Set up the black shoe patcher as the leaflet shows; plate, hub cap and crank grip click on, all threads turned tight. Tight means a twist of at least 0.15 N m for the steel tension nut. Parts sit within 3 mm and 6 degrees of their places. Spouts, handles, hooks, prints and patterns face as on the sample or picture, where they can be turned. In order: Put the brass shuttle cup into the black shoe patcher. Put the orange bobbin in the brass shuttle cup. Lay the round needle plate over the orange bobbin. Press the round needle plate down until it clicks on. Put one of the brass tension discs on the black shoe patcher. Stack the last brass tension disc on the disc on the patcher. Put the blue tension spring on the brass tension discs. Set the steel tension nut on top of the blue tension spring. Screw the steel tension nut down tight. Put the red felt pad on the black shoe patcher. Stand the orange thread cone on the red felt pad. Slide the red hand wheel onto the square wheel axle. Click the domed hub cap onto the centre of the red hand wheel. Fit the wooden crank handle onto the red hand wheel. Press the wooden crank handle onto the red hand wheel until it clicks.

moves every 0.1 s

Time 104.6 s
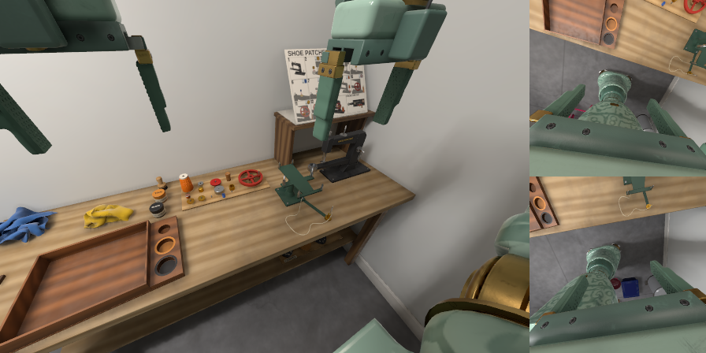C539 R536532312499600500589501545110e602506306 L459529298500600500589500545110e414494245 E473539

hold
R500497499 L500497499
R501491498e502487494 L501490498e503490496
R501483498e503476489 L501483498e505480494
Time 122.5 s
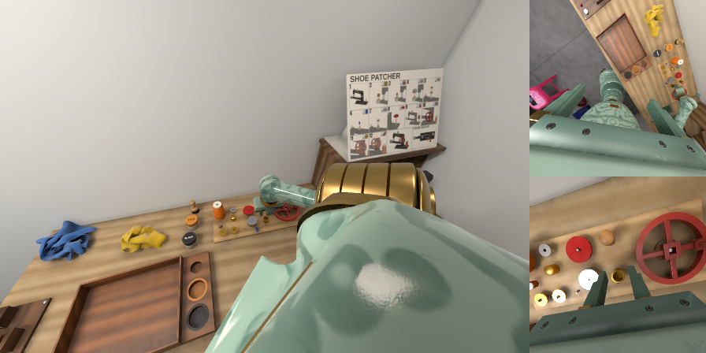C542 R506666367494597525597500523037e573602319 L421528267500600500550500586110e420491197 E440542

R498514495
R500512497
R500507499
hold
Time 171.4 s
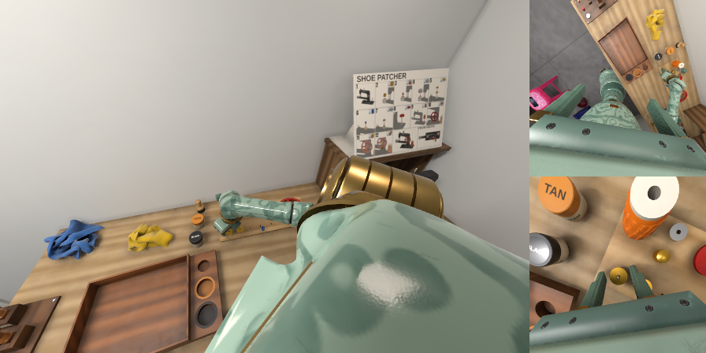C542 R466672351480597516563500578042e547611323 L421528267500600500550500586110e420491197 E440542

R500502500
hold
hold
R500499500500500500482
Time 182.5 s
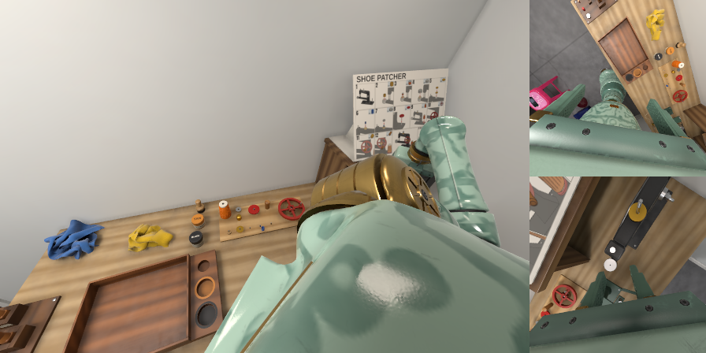C542 R616611362512596524587501451042e599589284 L421529267500600500550500586110e420491197 E440542

R448514497499492501500e493510492
R448514497500492501500e493510494
R447514498500491501500e493510497
R447514498499491501500e492510500
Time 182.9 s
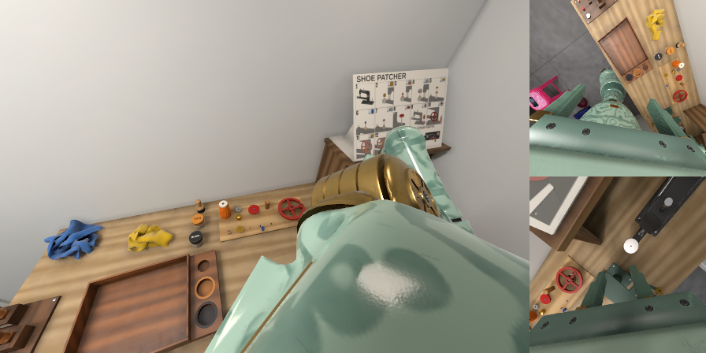C542 R593617361509596525592501462042e596594281 L421528267500600500550500586110e420491197 E440542

R448514497499492501500e492510503
R448514497500492500500e492509506
R447514497500491500500e491510508
R447513498499491501500e490510512
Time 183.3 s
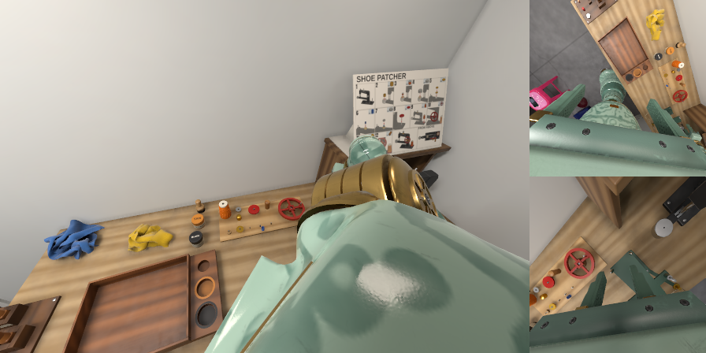C542 R570623360507596526596500473042e592598283 L421528267500600500550500586110e420491197 E440542

R448513498499492501500e489511515
R448514497500492501500
R448514497500492501500
R448513497500492500500e485510521
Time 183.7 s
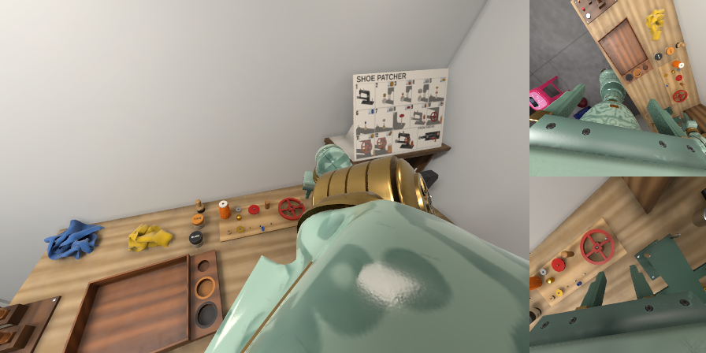C542 R547629359503596526599501485042e587603291 L421529267500600500550500586110e420491197 E440542

R449513497500492500500e482511523
R449513497499492501500e479512523
R448513497499492501500e476512523
R448513497500492501500e473511522
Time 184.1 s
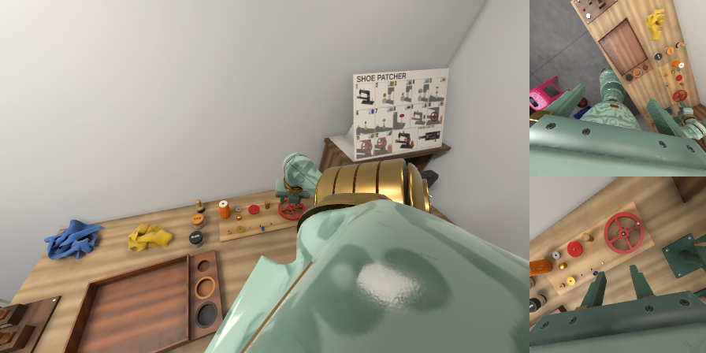C542 R524635357501597526600500497042e577608301 L421528267500600500550500586110e420491197 E440542

R449513498500492501500e470511520
R449513497500491500500e467512518
R448513497500491500500
R448513497499492501500
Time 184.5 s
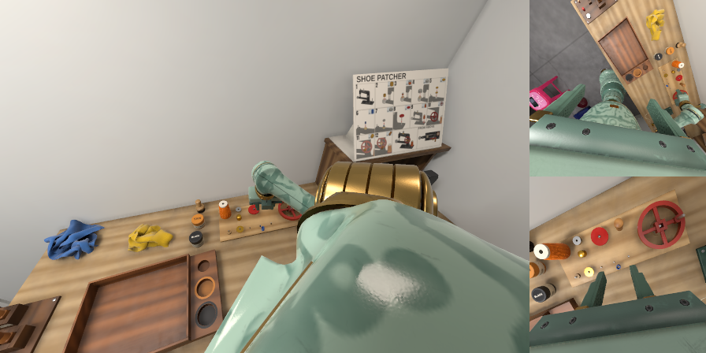C542 R502642357498596526600499510042e563613310 L421529267500600500550500586110e420491197 E440542

R449515497499492501500
R454522497500493501500
R460530497500494501500
R473538498500495501500
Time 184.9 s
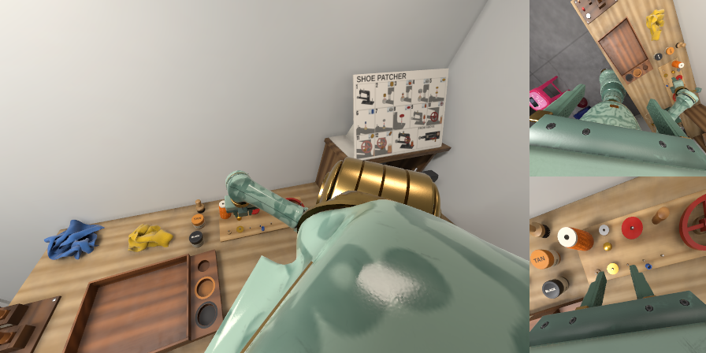C542 R482651356496597526598499520042e549616314 L421529267500600500550500586110e420491197 E440542

R485542499
R495535500
R500524499
R501512499
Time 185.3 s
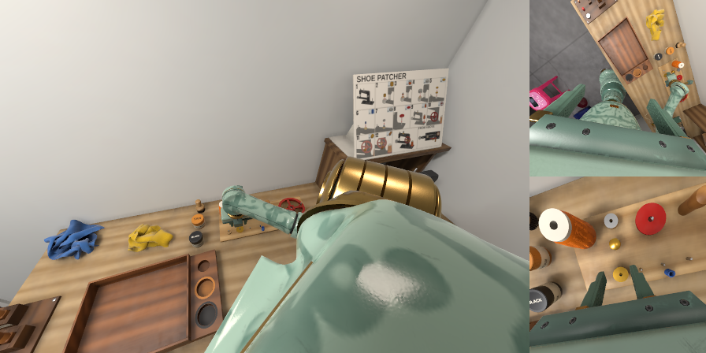C542 R478666355495597525597500522042e547616313 L421529267500600500550500586110e420491197 E440542

hold
hold
hold
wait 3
R502506498500499500500
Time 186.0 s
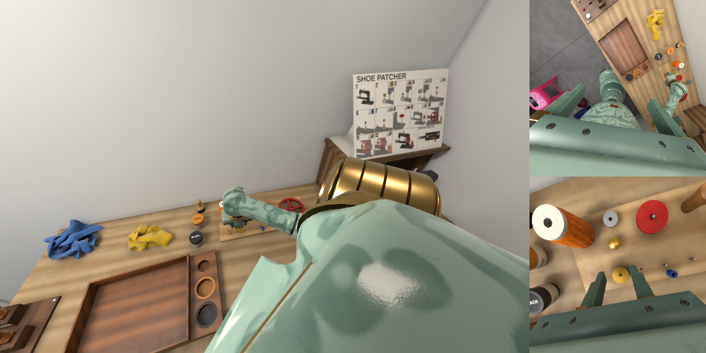C542 R478667355494597525597500522042e547616313 L421529267500600500550500586110e420491197 E440542

R503512497
R502512498
R501510499
hold
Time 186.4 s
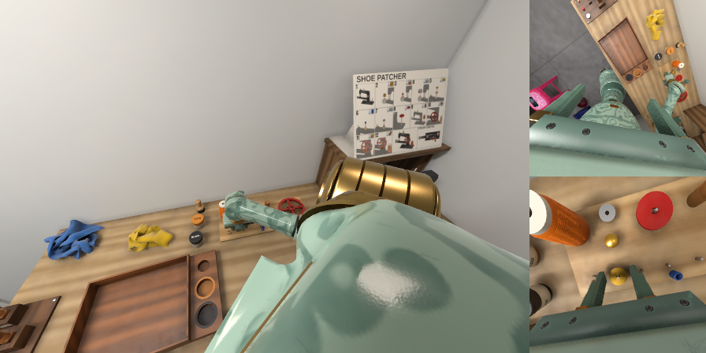C542 R478672355494597525597500523042e548616312 L421529267500600500550500586110e420491197 E440542

hold
R500500499
hold
R500500500
hold
R500499500500500500481
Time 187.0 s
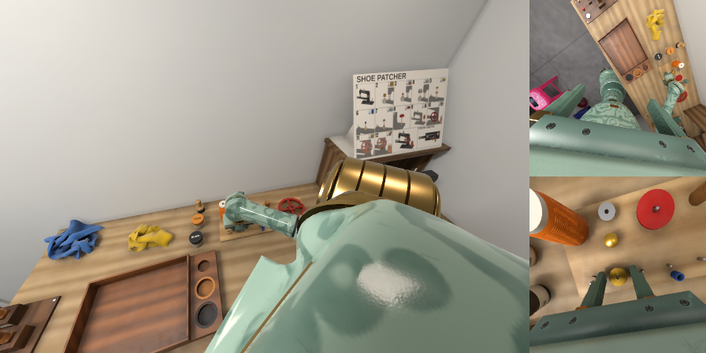C542 R478673355494597525597500523042e548616312 L421529267500600500550500586110e420491197 E440542

hold
hold
hold
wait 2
R500488500500500500490
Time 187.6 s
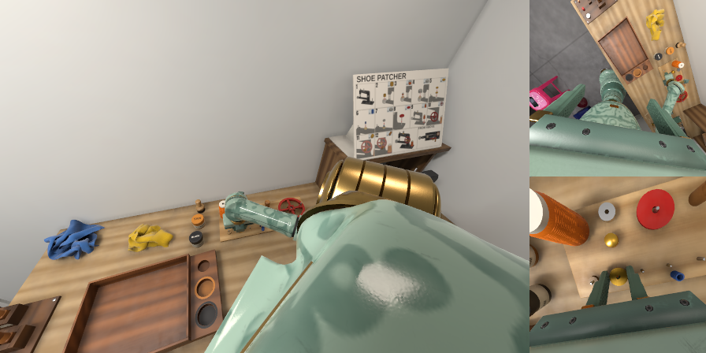C542 R478672354494597525597500523031e548616312 L421529267500600500550500586110e420491197 E440542

R501473500
R502460500e501498504
R505453500
R516454502500502500500
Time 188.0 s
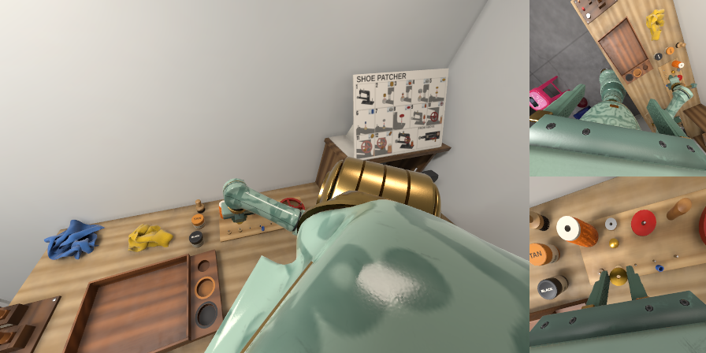C542 R480654355493596525597501523031e549616313 L421529267500600500550500586110e420491197 E440542

R529460503499505500500
R542470503499507499500
R550479504500508499500
R553483505500508499500
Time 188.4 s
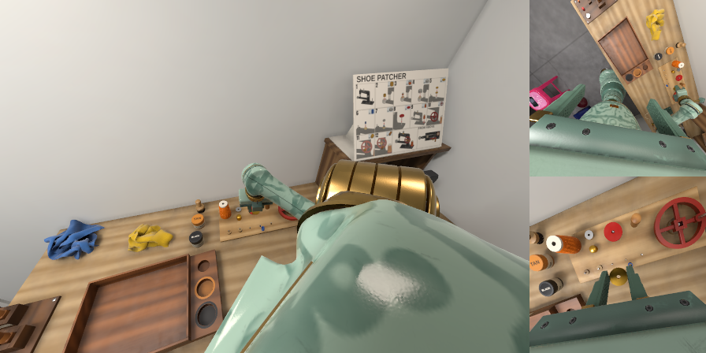C542 R499642356496597526599501513031e559614311 L421529267500600500550500586110e420491197 E440542

R553484505500508499500
R553485504500509499500
R553485504500509499500e532488482
R554484504500508499500e529488480
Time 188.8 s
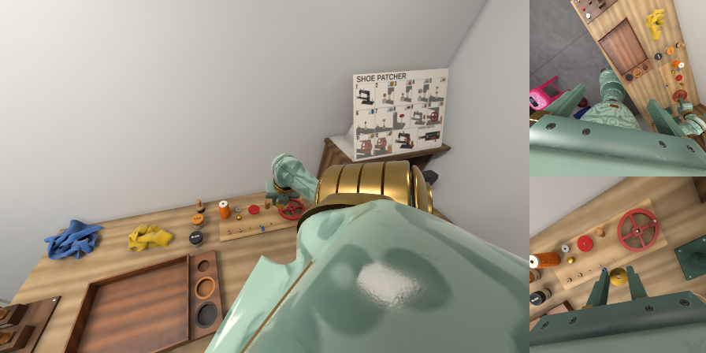C542 R521635358499597526600501501031e575608305 L420529267500600500550500586110e420491197 E440542

R554485504500508499500e527488479
R553485505500509499500e524487480
R553484505500509499500e521487480
R553484504500508499500e519488480
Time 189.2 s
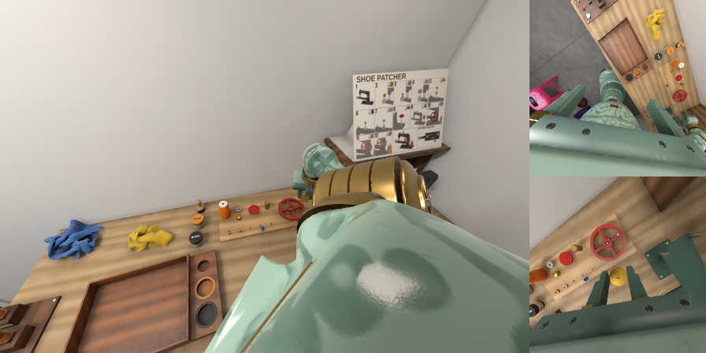C542 R544628360502597526599501489031e585603296 L420529267500600500550500586110e420491197 E440542

R554485503500508499500e516489481
R553484504500508500500e514489484
R553484504500509500500e513489487
R553484504500509499500e512489489
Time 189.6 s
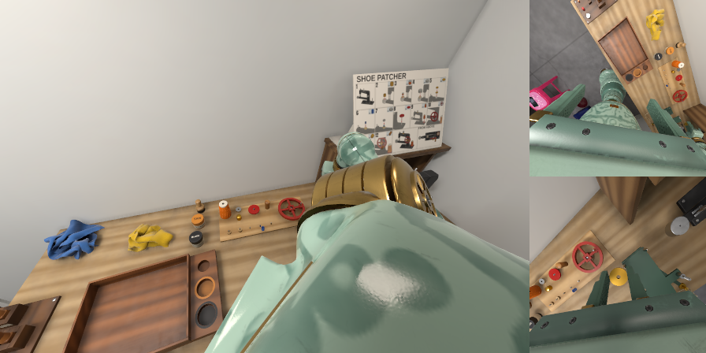C542 R565621361505597525598501478031e592598288 L421528267500600500550500586110e420491197 E440542

R553484504500508499500e510489491
R552484504500508499500e509489494
R552485504500508499500e509489497
R552484504501508499500e509489499
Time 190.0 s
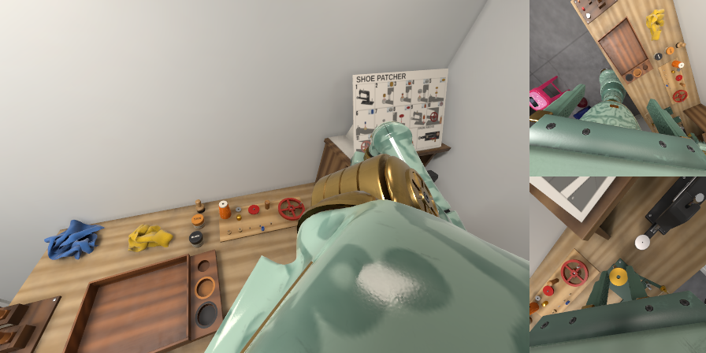C542 R591614363508597524594500465031e596593286 L420529267500600500550500586110e420491197 E440542

R552484504501508499500e508489502
R552484503500508499500e507489505
R552484503500508500500e506489509
R552484504500508499500e506489511
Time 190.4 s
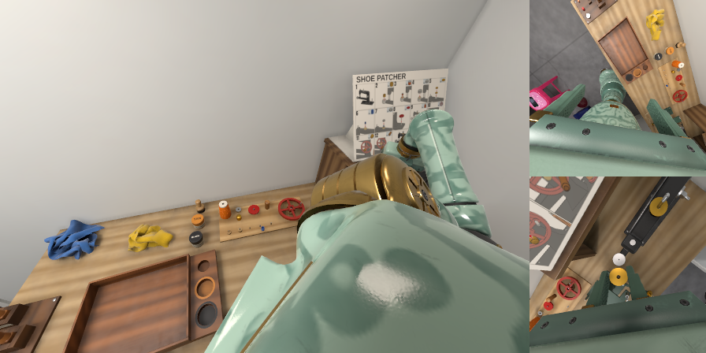C542 R611608365510597523589501455031e599588288 L420529267500600500550500586110e420491197 E440542

R552485505500508499500e506488514
R551486507500508499500e504488519
R550489511500508499500
R545496520501506499500
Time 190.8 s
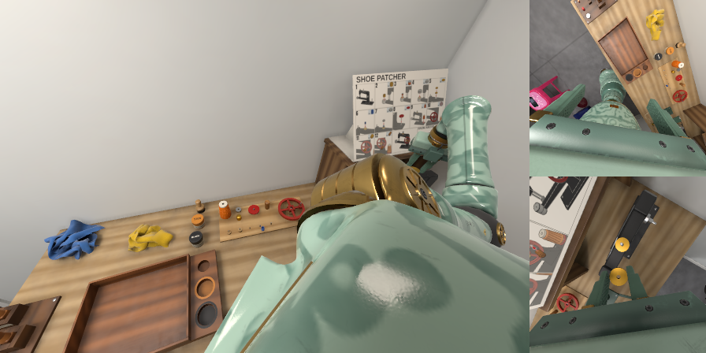C542 R636601369513597521583501444031e602582297 L420529267500600500550500586110e420492197 E440542

R538502528501503498500
R527505526
R516505519500501498500
R507502510
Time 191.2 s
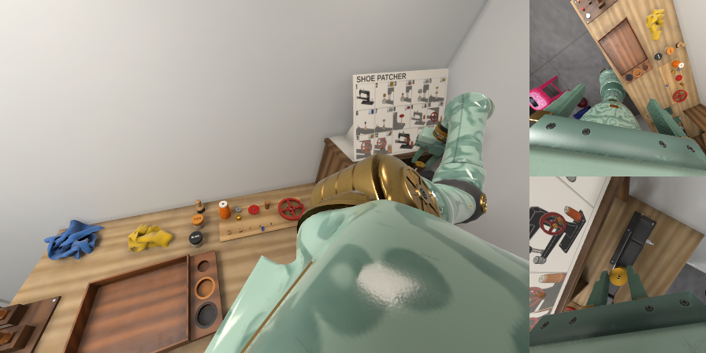C543 R646603379514597521582501443031e601575309 L420529267500600500550500586110e420492196 E440542

R502500503
hold
hold
hold
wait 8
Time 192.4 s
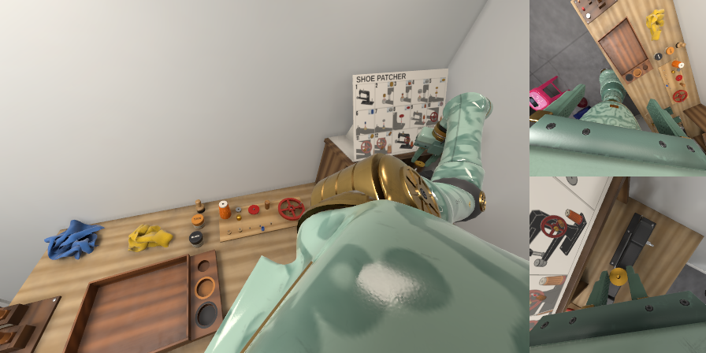C542 R646603379515597521582500442031e600575310 L420529267500600500550500586110e420491197 E440542

R499500499
R498502497
R497503496
R497502496500500501500
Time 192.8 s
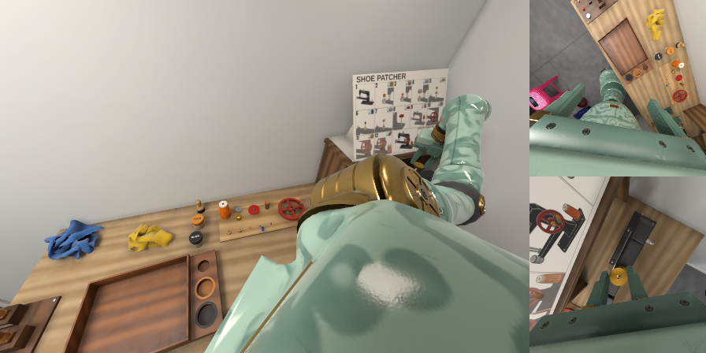C542 R645604378515597521582500443031e600576309 L420529267500600500550500586110e420491197 E440542

R497502496
R498503497501500501500
R498504498
R499504499
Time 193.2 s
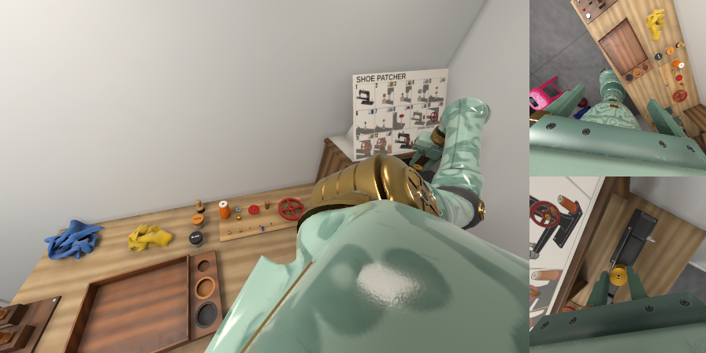C542 R644606377513597522582502443031e600578307 L420529267500600500550500586110e420492197 E440542

R500504500
R500504500
R500504499
R500505499
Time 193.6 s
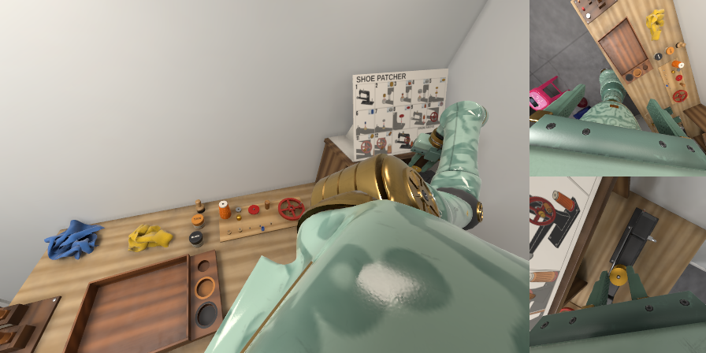C542 R644608377513597522582502443031e600579307 L420529267500600500550500586110e420491197 E440542

R500505499
R500505500
R500505500
R500505499
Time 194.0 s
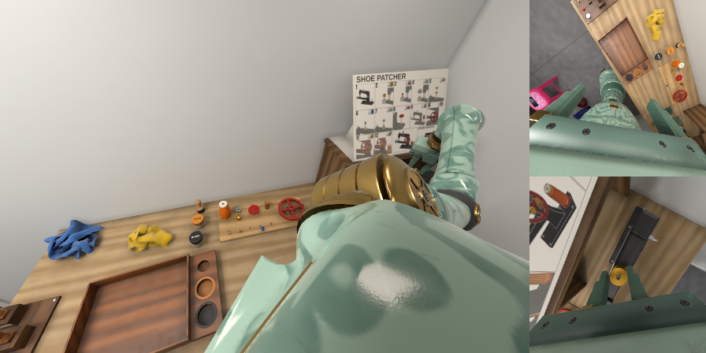C542 R644611377513597522582502443031e599580307 L420529267500600500550500586110e420491197 E440542

R500505499
R500505500
R500505500
R500505500
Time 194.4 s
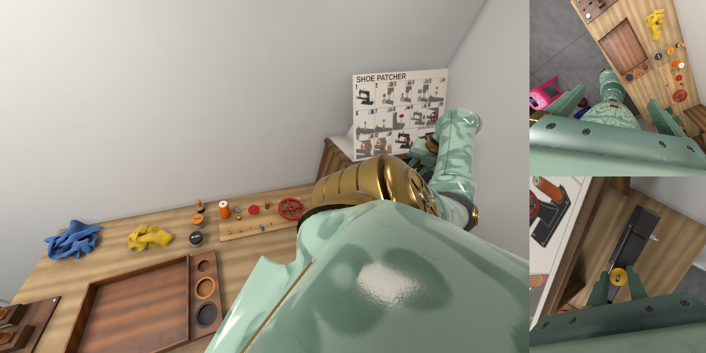C542 R644613377513597522582502443031e599581307 L420529267500600500550500586110e420491197 E440542

R500505500
R500505500
R500505499
R500504499
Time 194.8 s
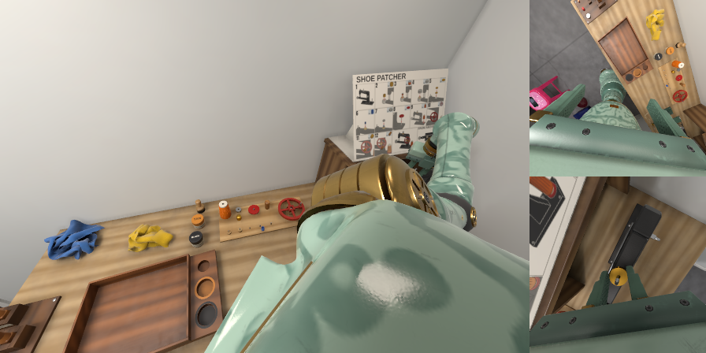C542 R644616377513597522582502443031e598582306 L420529267500600500550500586110e420491197 E440542

R500502500
hold
hold
R500501500500500500511
hold
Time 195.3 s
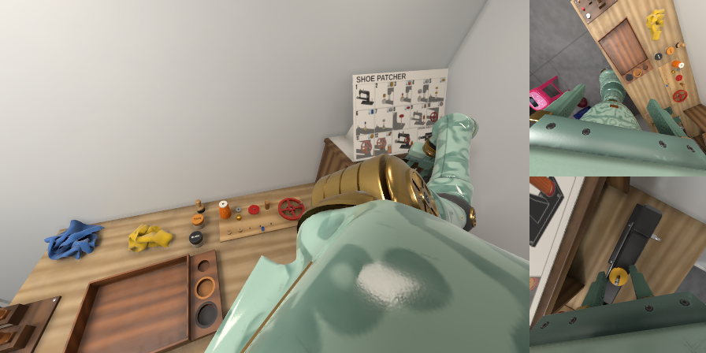C542 R644616377513597522582502443042e598583306 L420529267500600500550500586110e420491197 E440542

hold
hold
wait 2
R497490494e500503497
R492480487
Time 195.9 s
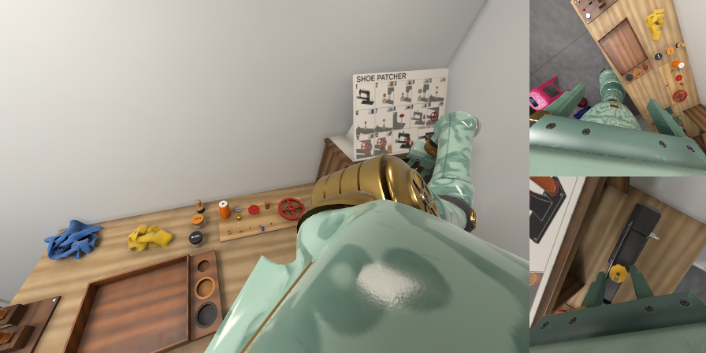C543 R643613375513597522582502443042e598583305 L421529267500600500550500586110e420491196 E440542

R483478477
R474480469500498500500
R464488471499495500500
R456496479499491501500
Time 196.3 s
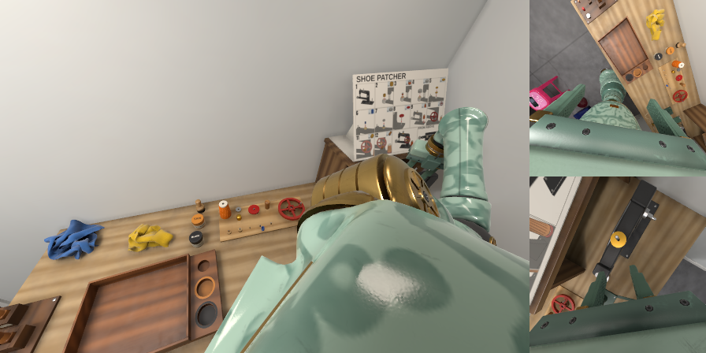C542 R630606364514596523585501447042e599587293 L421528267500600500550500586110e420491197 E440542

R451503488499487501500e496510477
R449508494499485501500e493512484
R448511497499485501500e493511488
R447511497500484501500e493510490
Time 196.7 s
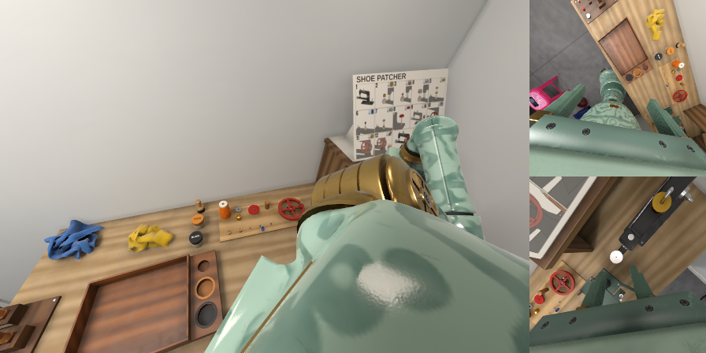C542 R608610361509597525594500466042e597592285 L420529267500600500550500586110e420491197 E440542

R447511497500484501500e492511493
R448511497499485501500e492511496
R448512497499485501500
R448514497500484501500
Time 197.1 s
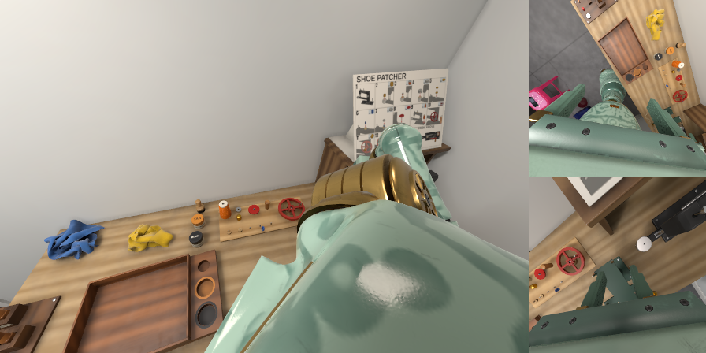C542 R585615360503597526599500489042e593597283 L420529267500600500550500586110e420491197 E440542

R449515497500484501500e486516501
R449516497500485501500e483517504
R450518497500485501500e482517504
R451519497500485501500e480518504
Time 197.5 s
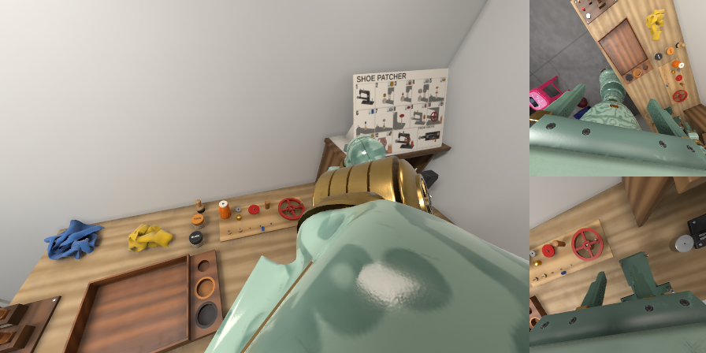C542 R563623359496597526599501512042e586604284 L421528267500600500550500586110e420491197 E440542

R451519497500485500500e477519505
R452520497500486500500e473519504
R453522496500486501500e470519502
R454523496500486501500e469518500
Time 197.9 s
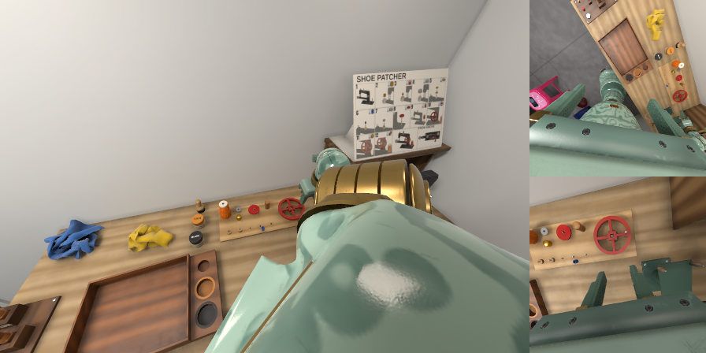C542 R542632357491597524594500534042e574613285 L421528267500600500550500586110e420491197 E440542

R454524497500487500500e469516499
R454524497500487500500e471514499
R455524496500486500500e474511499
R455524496500486500500
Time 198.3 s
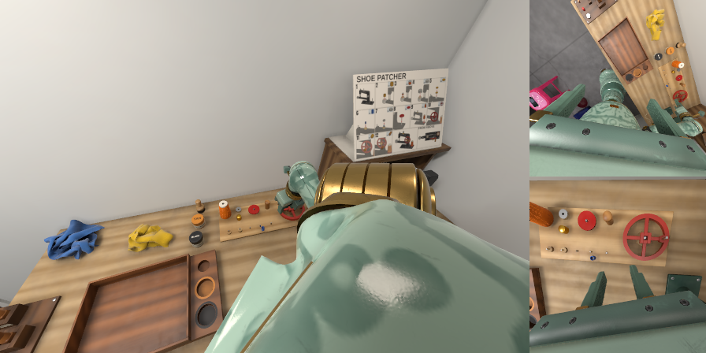C542 R522644356487597522585500553042e562619285 L421529267500600500550500586110e420491197 E440542

R455524497500487501500
R457526497500487501500
R465531497501489500500
R475535498501493500500
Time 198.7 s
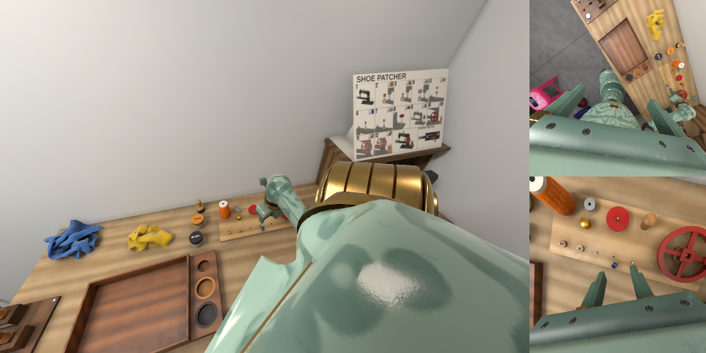C542 R504657355483597519574499567042e555621287 L421529267500600500550500586110e420491197 E440542

R487532499500496501500
R496523500
R501512500
hold
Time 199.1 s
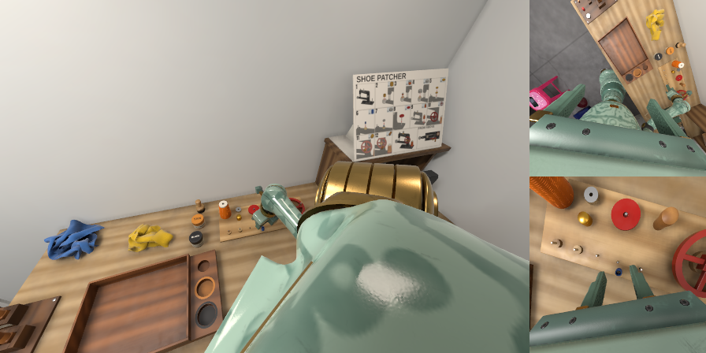C542 R502665355482597519573500569042e554621286 L420529267500600500550500586110e420491197 E440542

hold
hold
R500500500500500500482
hold
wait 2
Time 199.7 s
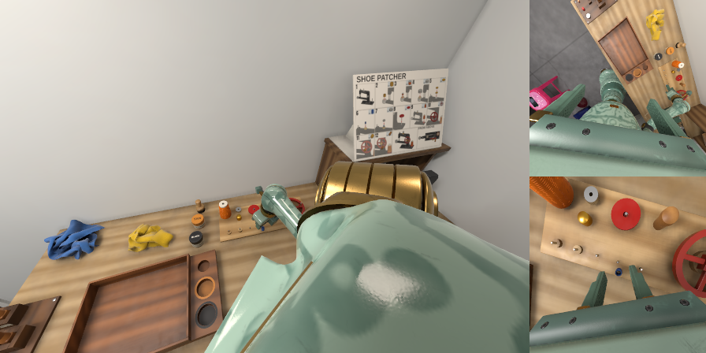C542 R502666355482597519573500569040e554621286 L420529267500600500550500586110e420491197 E440542

hold
hold
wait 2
R500508499
R500517499
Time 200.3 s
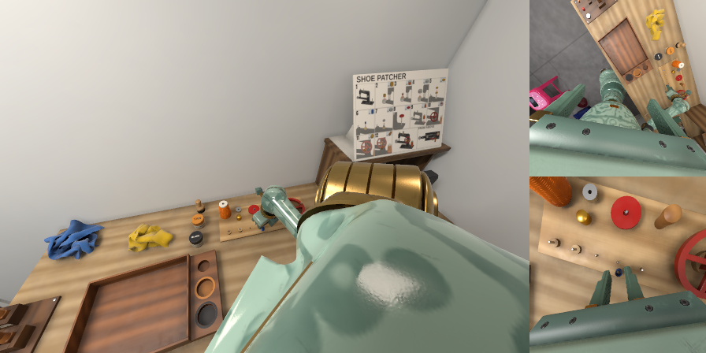C542 R502668355482597518573500569024e555621286 L420529267500600500550500586110e420491197 E440542

R500518499
R500515500
R500509500
hold
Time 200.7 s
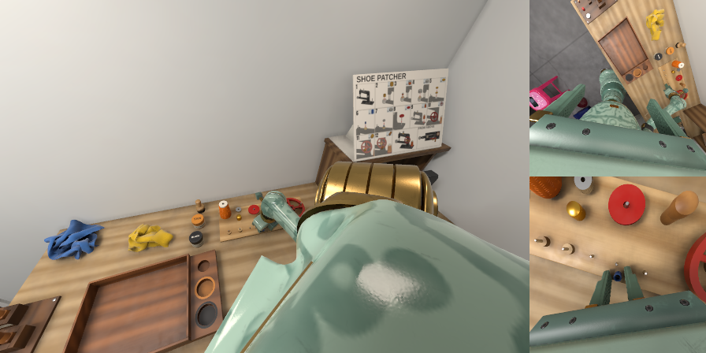C542 R502674355482597518573500569024e555621286 L420529267500600500550500586110e420491197 E440542

hold
R501499500501500500486
hold
hold
R500500500500500500496
R500500500500500500496
R500500500500500500504
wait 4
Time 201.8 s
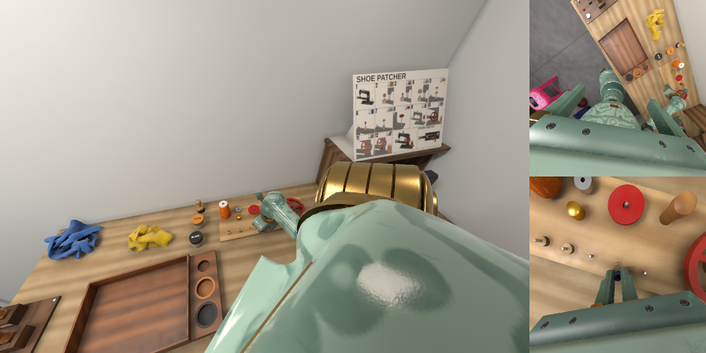C542 R502674355482597519573500569013e555621286 L420529267500600500550500586110e420491197 E440542

R500487500
R501474500
R505462500499502500500
R512455500499504500500
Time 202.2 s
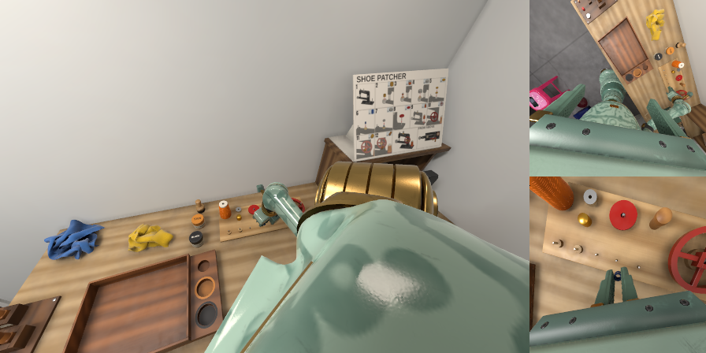C542 R504661355482597519574500567013e555621286 L420529267500600500550500586110e420491197 E440542

R524457501500507500500e501500498
R536463503500510500500
R543469504499512500500
R546472504499514499500
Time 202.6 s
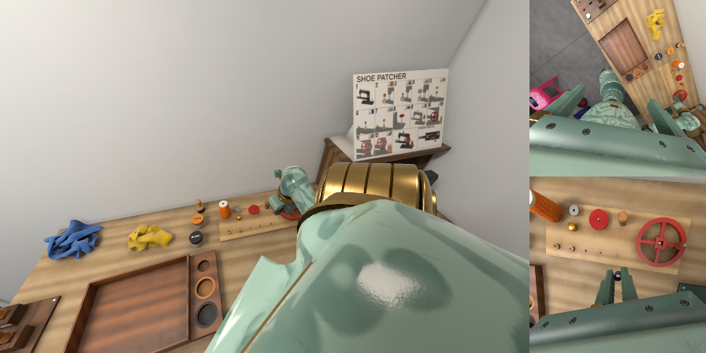C542 R519645356485596522584501555013e558620285 L421529267500600500550500586110e420491197 E440542

R547472503500514499500
R547472503500514499500e522491501
R547473504499514500500
R548473504499514500500e540478505
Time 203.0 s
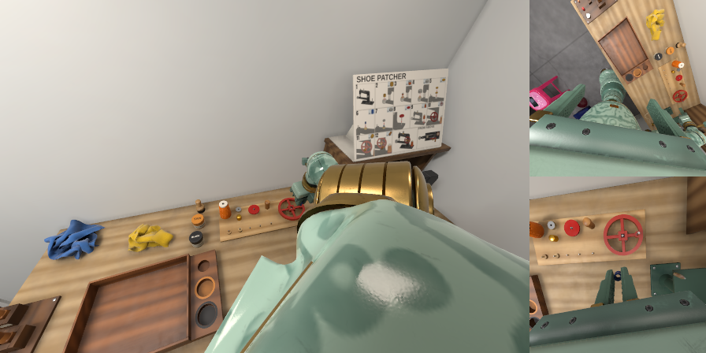C542 R537634357490597524592500538013e569616286 L421529267500600500550500586110e420491197 E440542

R548473504500514500500e547471503
R548474503500514500500e540472500
R548476503500514499500e530476497
R548477504500514499500e525478496
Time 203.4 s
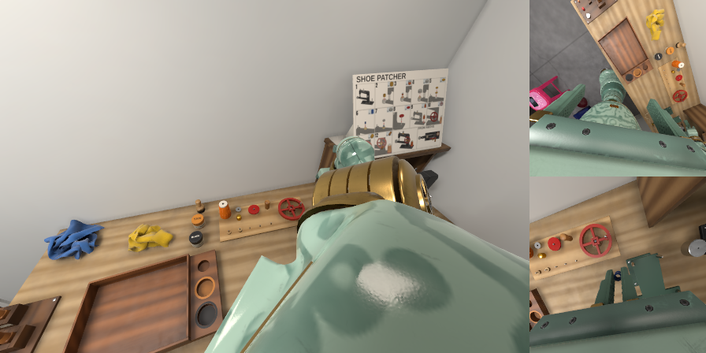C542 R558623359495597525598500518013e586604286 L420529267500600500550500586110e420491197 E440542

R549478504500514500500e521480496
R550479503500515500500e518481496
R551480503500515499500e516482496
R551482503500515499500e514483498
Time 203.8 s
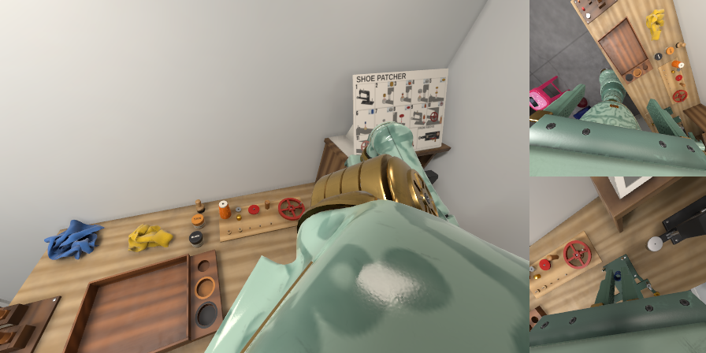C542 R583612361502597526600500492013e594595284 L420529267500600500550500586110e420491197 E440542

R551483503500515499500e512485499
R552484504500515499500e510487501
R552486503500515499500e508488503
R552487503500515499500e507489505
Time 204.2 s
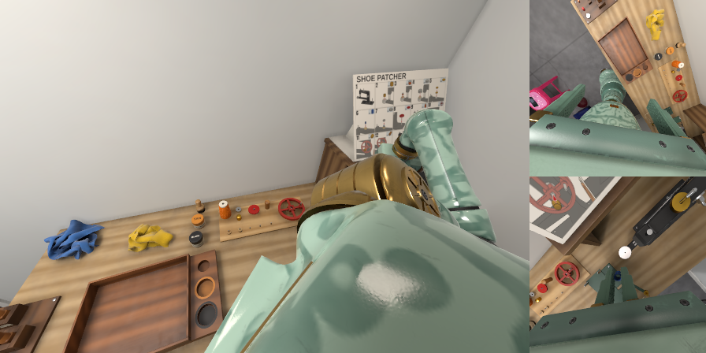C542 R606605362507597524595500470013e599588285 L420529267500600500550500586110e420491197 E440542

R553487503500516499500e507488508
R552487504500516499500e506488512
R552489506501515499500e504490517
R551492510501513499500e502490524
